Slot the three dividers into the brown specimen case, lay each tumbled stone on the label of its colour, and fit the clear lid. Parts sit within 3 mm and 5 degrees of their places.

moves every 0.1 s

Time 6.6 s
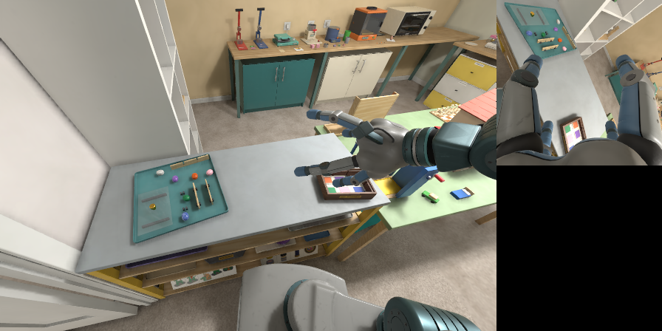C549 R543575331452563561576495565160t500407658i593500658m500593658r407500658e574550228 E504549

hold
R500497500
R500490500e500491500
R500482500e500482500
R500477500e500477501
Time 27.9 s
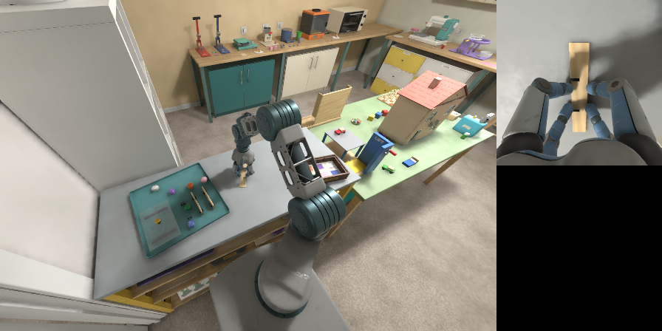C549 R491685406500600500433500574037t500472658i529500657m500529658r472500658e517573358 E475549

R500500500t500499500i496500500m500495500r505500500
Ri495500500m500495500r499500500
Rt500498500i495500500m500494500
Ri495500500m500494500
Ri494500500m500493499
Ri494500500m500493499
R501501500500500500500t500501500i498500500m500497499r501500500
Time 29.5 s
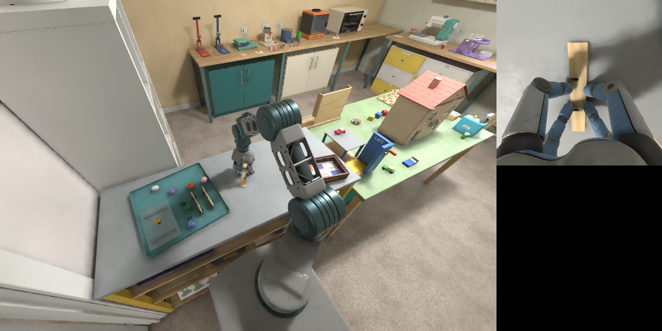C549 R491684407500600500433500574033t500471657i524500658m500523658r471500658e517573358 E475549

hold
R500500500
R500498500
R500492500t500508497i488500495m500487494r512500496
R500485500t500507498i490500496m500489496r510500497
R500481500
R499479500m500489495r510500496
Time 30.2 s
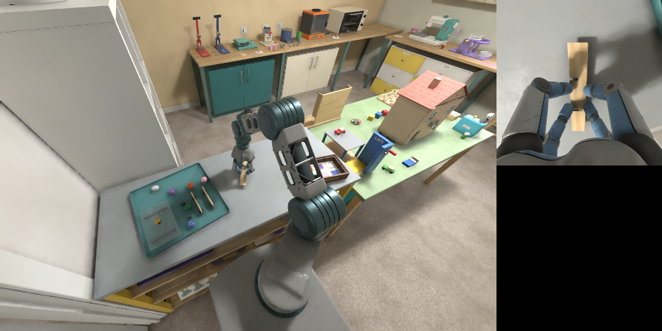C549 R491679406500600500433500574033t500471658i523500658m500523658r471500658e518570356 E475549

R498478500499503501500
R495478501499508502500
R490481502498515503500
R485485502496522504500
R483491502494526504500i489500495m500488495r511500496
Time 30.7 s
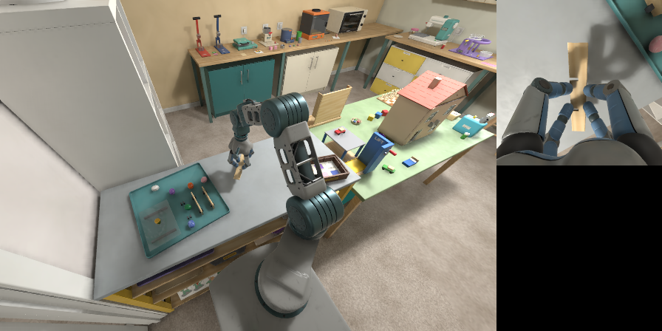C549 R487668407496600498450500587033t500471658i523500658m500523658r471500658e519566354 E475549

R481495503494528504500t500508497i488500495m500486494r513500495
R481498503494529504500t500509496i486500494m500485493r514500494
R481499503493529504500
R482500502492528504500
R481501503492528504500
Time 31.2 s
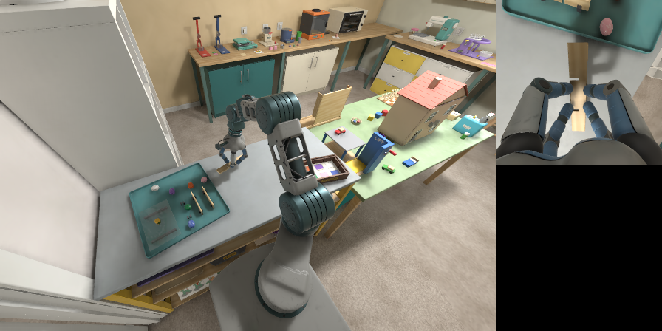C549 R476667408486598490500510599033t500471657i523500658m500523658r471500658e516568360 E475549

R481500503491528503500
R481500503490528503500
R482500503490528502500e496510512
R482501503490528501500
R482500502489528501500
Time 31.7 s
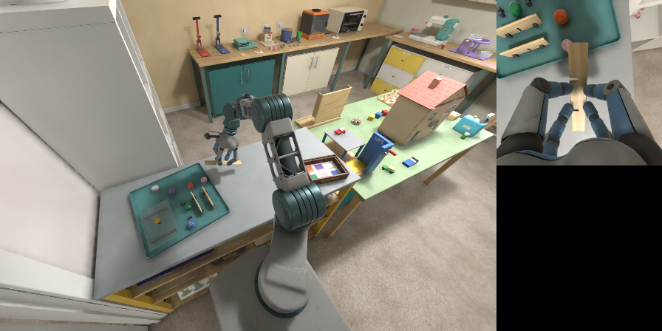C549 R466667410475595483549527583033t500471657i523500658m500523658r471500658e512573366 E475549

R480500502488527501500
R481501503487527501500
R482501503487527500500
R481501503486526500500
R481500502486526499500
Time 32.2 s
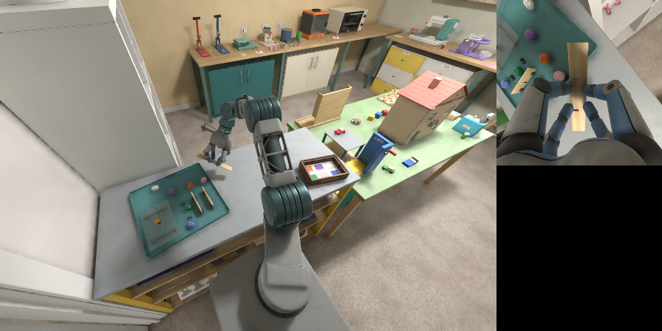C549 R455667411464590476581543541033t500471657i523500658m500523658r471500658e506579372 E475549

R481501503485526499500
R481502503485526499500
R482507503484525498500
R482511502484523498500
R486518501487518498500
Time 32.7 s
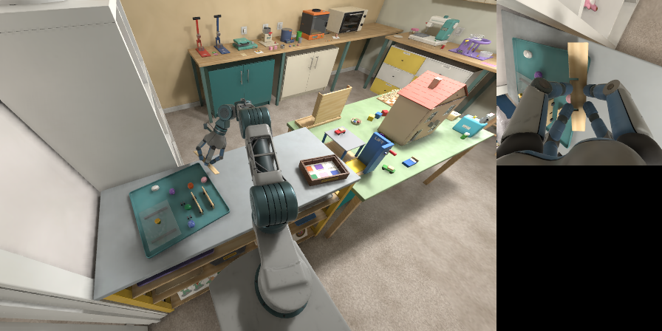C549 R445670412455584470589543487033t500471657i523500658m500523658r471500658e501591378 E475549

R490524501491513499500
R495524501495507500500
R498520501t500508497i489500495m500487494r512500495
R500511501500501500500t500507498i490500496m500489495r510500496
hold
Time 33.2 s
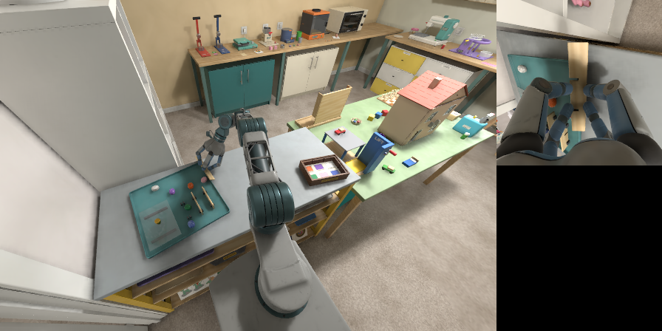C549 R442680412452582468587540472033t500471657i523500658m500523658r471500658e500601381 E475549

hold
hold
hold
R500501500
R500503500
R500505500
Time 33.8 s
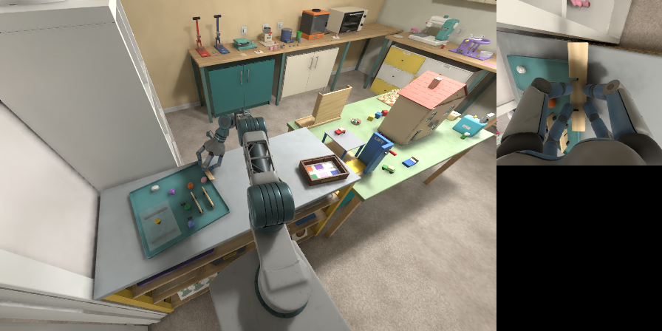C549 R442681412452582468587540472033t500471658i523500658m500523658r471500658e499601381 E475549

R500504500
R500503500
R500502500
hold
hold
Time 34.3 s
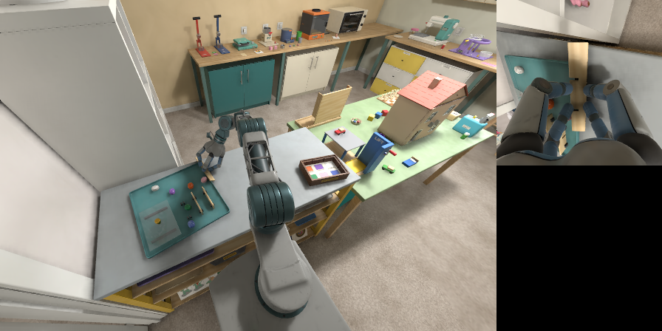C549 R442682412452582468587540472033t500471658i523500658m500523658r471500658e499601381 E475549

R500500500
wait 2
Rt500506498i492500496m500491496r509500497
Rt500502499i499500498m500498498r504500498
Rt500497499i507500499m500507499r498500499
Rt500496500i509500500m500509500r496500500
Rt500495500i510500500m500510500r495500500
Rt500498500i506500500m500506500r497500500
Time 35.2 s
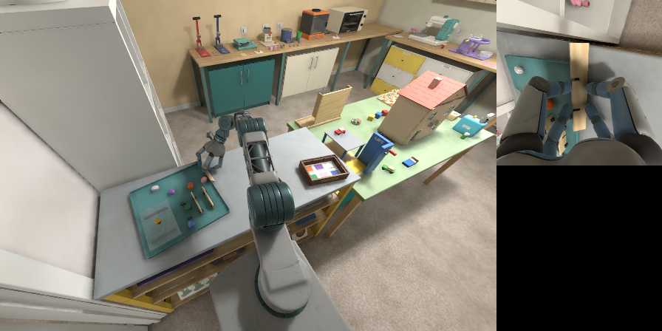C549 R442682412452582468587540472043t500468657i530500657m500530657r468500657e499601381 E475549

Rt500499500i504500501m500505500
Ri503500501m500504501
Ri504500501m500504501
Ri504500501
R500500500
R500499500i504500502m500504502
Ri504500502
